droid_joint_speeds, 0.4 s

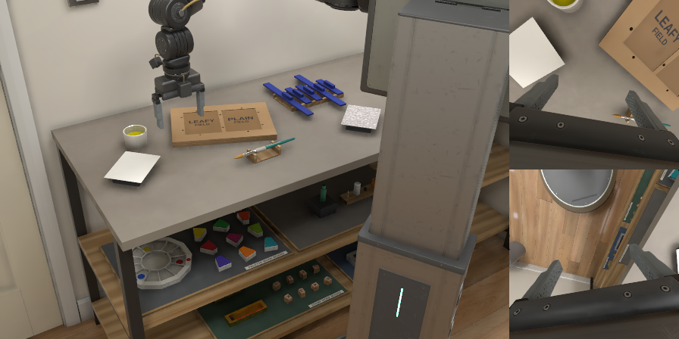R joints 101 -20 -125 113 -50 -4 -142, 314 42 945, 0 0 -100, 0 100 0, 110. L joints 82 59 118 101 69 -8 -6, 42 684 922, 0 0 -100, 89 -45 0, 110. Torso joints 845. Base. Camera -1079 -151 1661, 73 40 -55, 48 -88 0

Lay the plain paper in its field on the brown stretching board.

[0.00, 0.00, 0.00, 0.00, 0.00, 0.00, 0.00, 0.00, -0.21, 0.29, 0.17, -0.32, 0.00, 0.06, -0.67, 0.00, 0.000, 0.000, 0.000, 0.000]
